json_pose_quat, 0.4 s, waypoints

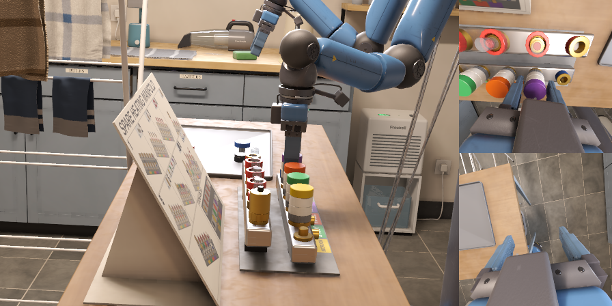R 518 -323 1073, 34 0 -94, 0 -100 0, 94. L 458 529 958, -1 0 -100, -12 -99 0, 49. Base. Camera 581 1864 1338, 0 -96 -27, -100 -1 5
{"right": {"position": [0.518, -0.323, 1.073], "rotation": [0.000, 0.985, -0.001, 0.174], "gripper": 0.094}, "left": {"position": [0.458, 0.529, 0.958], "rotation": [0.001, -0.998, 0.062, 0.003], "gripper": 0.049}, "base": [0.000, 0.000, 0.000]}

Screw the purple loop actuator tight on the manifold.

{"left": {"position": [0.458, 0.528, 0.958], "rotation": [0.001, -0.926, -0.379, 0.004]}}
